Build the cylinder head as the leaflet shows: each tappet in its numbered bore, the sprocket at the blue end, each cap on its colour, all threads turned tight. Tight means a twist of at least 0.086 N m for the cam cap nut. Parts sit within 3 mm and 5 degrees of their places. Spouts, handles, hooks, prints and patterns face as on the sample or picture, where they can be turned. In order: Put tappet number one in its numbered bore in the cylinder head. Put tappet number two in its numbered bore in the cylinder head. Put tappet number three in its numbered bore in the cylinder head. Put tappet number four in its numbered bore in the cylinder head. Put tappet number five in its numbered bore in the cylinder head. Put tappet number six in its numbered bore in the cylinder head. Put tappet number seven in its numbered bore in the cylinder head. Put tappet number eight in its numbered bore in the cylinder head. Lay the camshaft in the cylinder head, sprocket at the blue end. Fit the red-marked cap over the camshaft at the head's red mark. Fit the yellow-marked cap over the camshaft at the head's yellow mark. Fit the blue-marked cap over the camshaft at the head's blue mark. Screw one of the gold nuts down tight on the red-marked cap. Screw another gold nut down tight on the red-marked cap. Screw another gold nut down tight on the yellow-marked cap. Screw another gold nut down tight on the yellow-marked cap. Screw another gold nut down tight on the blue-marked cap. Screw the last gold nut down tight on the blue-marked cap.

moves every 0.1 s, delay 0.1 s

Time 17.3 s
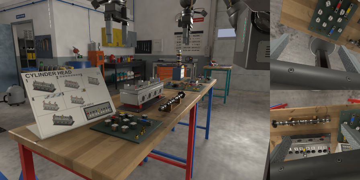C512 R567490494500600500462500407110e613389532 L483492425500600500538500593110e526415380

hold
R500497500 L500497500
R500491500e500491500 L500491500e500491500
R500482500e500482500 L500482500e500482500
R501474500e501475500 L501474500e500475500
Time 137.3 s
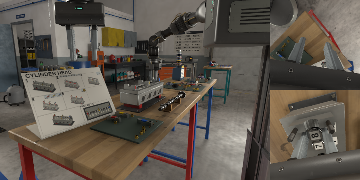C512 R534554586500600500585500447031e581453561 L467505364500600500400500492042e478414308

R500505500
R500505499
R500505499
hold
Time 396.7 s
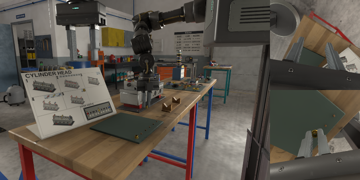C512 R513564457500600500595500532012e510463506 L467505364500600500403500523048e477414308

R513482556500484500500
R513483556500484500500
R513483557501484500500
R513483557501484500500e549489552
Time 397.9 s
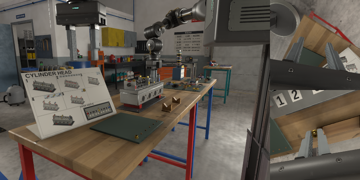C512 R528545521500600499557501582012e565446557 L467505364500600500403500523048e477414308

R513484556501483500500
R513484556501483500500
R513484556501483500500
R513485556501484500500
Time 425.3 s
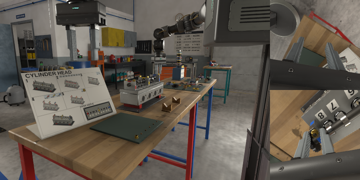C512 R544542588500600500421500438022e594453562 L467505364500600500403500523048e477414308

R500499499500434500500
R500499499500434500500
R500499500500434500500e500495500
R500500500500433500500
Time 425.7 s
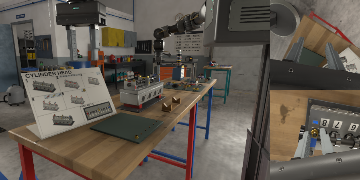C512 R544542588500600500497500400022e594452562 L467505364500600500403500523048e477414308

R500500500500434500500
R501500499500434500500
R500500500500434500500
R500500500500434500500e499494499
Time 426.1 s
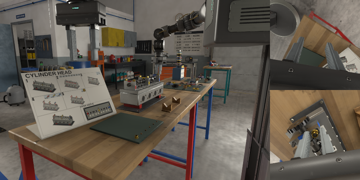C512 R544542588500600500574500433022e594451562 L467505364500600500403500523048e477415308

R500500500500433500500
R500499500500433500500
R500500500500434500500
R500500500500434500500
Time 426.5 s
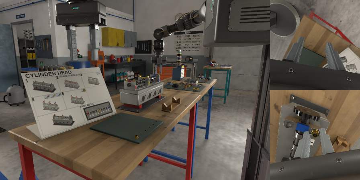C512 R544542588500600500599500514022e593449562 L467505364500600500403500523048e477415308

R501500500500434500500
R501499500500434501500
R500499500500433501500
R500500500500434500500e499495500
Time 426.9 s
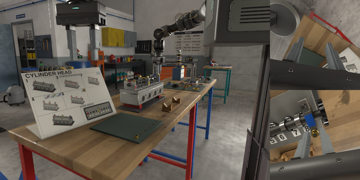C512 R544542588500600500553500585022e593449562 L467505364500600500403500523048e477415308

R500500500501433500500
R500500500500434500500
R500499499500434500500
R500500499500447500500
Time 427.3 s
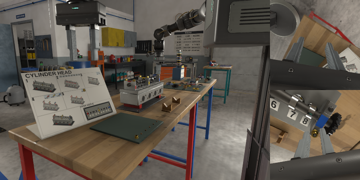C512 R544542588500600500469500595022e593448562 L467505364500600500403500523048e478415308

R500500500500470500500
hold
R500500500500499500500
hold
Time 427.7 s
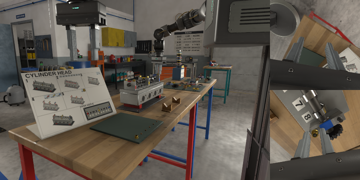C512 R544542588500600500436500577022e593447562 L467505364500600500403500523048e478415308

R500500500500500500478
hold
hold
hold
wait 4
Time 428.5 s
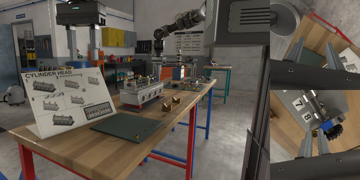C512 R544542588500600500436500577012e593447562 L467505364500600500403500523048e478415308

R500499500500504500500
R500499500500523500500
R500499500500545500500e500498500
R500499500500559500500
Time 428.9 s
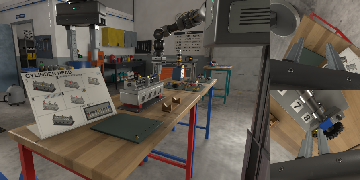C512 R544542588500600500451500587012e593448562 L467505364500600500403500523048e478415308

R500499500500563500500
R500499500500563500500
R500499500500563500500
R500499500500563500500
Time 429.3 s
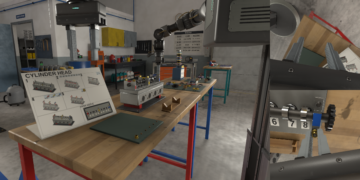C512 R544542588500600500530500595012e593448562 L467505364500600500403500523048e477415308

R500500500500564500500
R500500500500563500500
R500500500500563500500e501501500
R500500500500563500500
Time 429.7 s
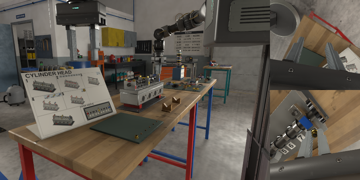C512 R544542588500600500591500542012e594450562 L467505364500600500403500523048e477415308

R500500500500563500500
R500500500500563500500
R500500500500563500500
R500500500500564500500
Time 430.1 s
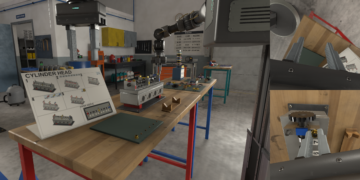C512 R544542588500600500592500461012e594451562 L467505364500600500403500523048e477415308

R500500500500563500500e500499500
R500500500500563500500
R500500500500563500500
R500500500500563500500
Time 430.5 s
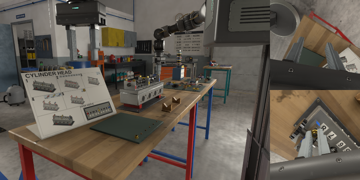C512 R544542588500600500534500406012e594451562 L467505364500600500403500523048e477415308

R500500500500563500500
R500500500499563500500
R500500500500562500500
R500500500500554500500
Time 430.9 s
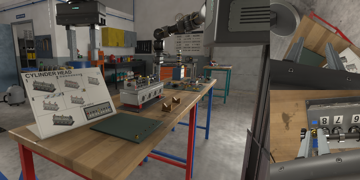C512 R544542588500600500454500411012e594452562 L467505364500600500403500523048e477415308

R500500500500545501500
R500499500500534501500e502498501
R500499500500526500500
R500499500500516500500
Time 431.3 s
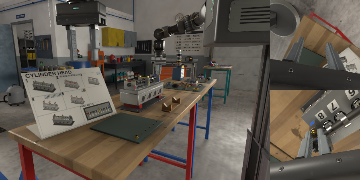C512 R544542588500600500414500449013e595453562 L467505364500600500403500523048e477415308

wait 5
R500499499
hold
hold
R500499499500500500517
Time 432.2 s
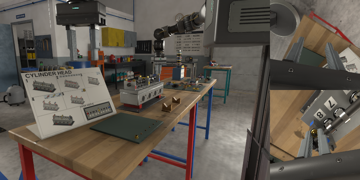C512 R544542588500600500409500458013e595453562 L467505364500600500403500523048e477415308

hold
hold
hold
hold
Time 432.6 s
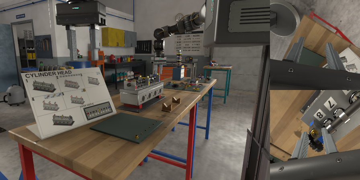C512 R544542588500600500409500458030e595453562 L467505364500600500403500523048e477415308

hold
R500496500
R500488499
R500483497500498500500
R499484494500497500500
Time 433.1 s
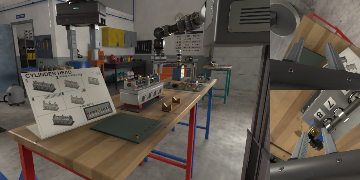C512 R544539588500600500409500458030e595452562 L467505364500600500403500523048e477415308

R497488484500495500500
R492490469500491500500
R489494455500488500500
R487499446500486500500
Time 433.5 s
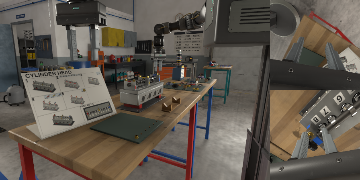C512 R542535580500600500414500450030e597451562 L467505364500600500403500523048e477415308

R486504442500485499500
R485507442499484500500
R485510442499484500500e480501500
R486512443499485500500e476501499
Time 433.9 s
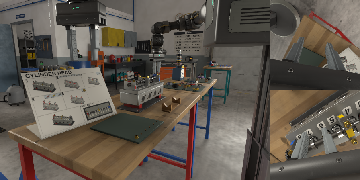C512 R536536559500600501425500434030e595452562 L467505364500600500403500523048e477415308

R486512443499485500500
R486513443499485500500e464505496
R486513443499484500500e459501494
R486514443500484500500
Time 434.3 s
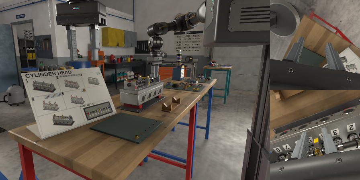C512 R531541537500600500440500420030e584453561 L467505364500600500403500523048e477415308

R486514443500484500500
R487515443499485500500e447505483
R486515443499485500500e445505480
R486514444500485500500e444507476
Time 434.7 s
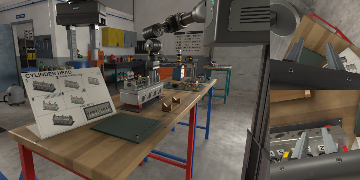C512 R526547515500600500458500409030e565454557 L467505364500600500403500523048e477415308

R486515442500484500500e444514471
R487515443500484500500e446515467
R487515444499485500500e450517463
R486515444499485500500e452517459
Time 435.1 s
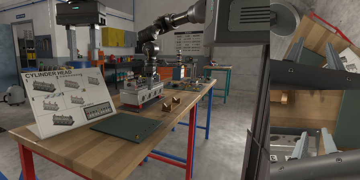C512 R520553494500600501478501402030e543458546 L467505364500600500403500523048e477414308

R486514444500485500500
R486515443500484500500
R486515443500485500500
R486515443500485500500
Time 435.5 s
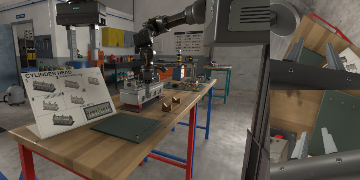C512 R515558472500600500498500400030e525465529 L467505364500600500403500523048e477414308

R486515444500485501500e469514446
R487515444499484501500e473512445
R487515444499484500500
R487514443500484500500
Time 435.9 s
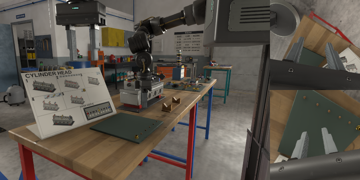C512 R509564451500600500519500402030e513471508 L467505364500600500403500523048e477415308

R486515443500485500500
R486515444500485501500
R487516447499485500500
R488518452499486501500
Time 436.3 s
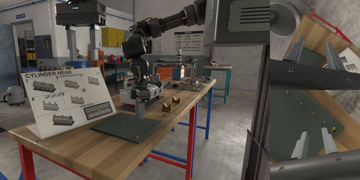C512 R504570429500600500538500408030e506476487 L467505364500600500403500523048e477415308

R491519465500489501500e499508461
R495519479500492501500
R498514492500495500500
R500508498
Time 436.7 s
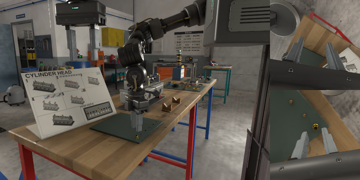C512 R500577416500600500551500414030e506480471 L467505364500600500403500523048e477415308

hold
hold
hold
R500506500500503500500
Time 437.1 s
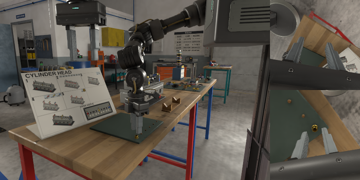C512 R501579416500600500552500414030e506481470 L467505364500600500403500523048e477415308

R500512501500505500500
R501514501
R500511501
R500508500
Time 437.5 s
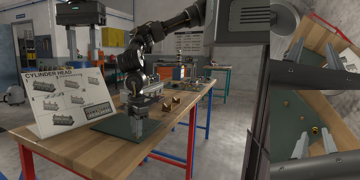C512 R501583416500600500548500412030e507484469 L467505364500600500403500523048e477415308

R500506500
hold
hold
hold
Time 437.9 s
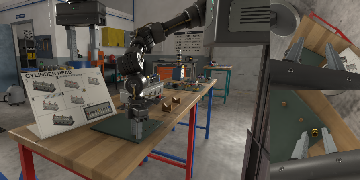C512 R501585416500600500548500412030e508486469 L467505364500600500403500523048e477415308

hold
hold
R500501501
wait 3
R501500500500500500470
hold
hold
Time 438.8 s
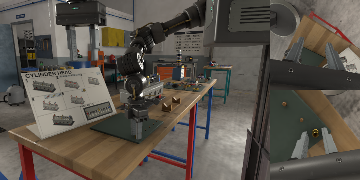C512 R501585417500600500548500412030e508486469 L467505364500600500403500523048e477415308

hold
hold
hold
R500499500
R500492501500499500500
